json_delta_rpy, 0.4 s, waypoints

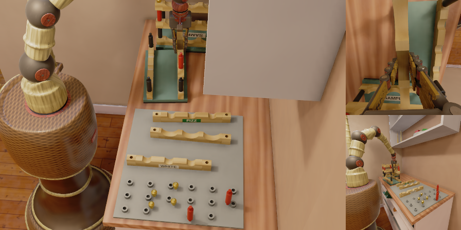R 492 415 188, 0 0 -100, -98 -21 0, 25. Base. Camera 780 -1079 1484, -14 64 -76, 98 21 -1

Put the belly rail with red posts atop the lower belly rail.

{"arm": {"position": {"x": 0.3, "y": 1.5, "z": -16.4}, "rotation": {"roll": 0.4, "pitch": -0.1, "yaw": 0.0}, "grip": 0.00}}
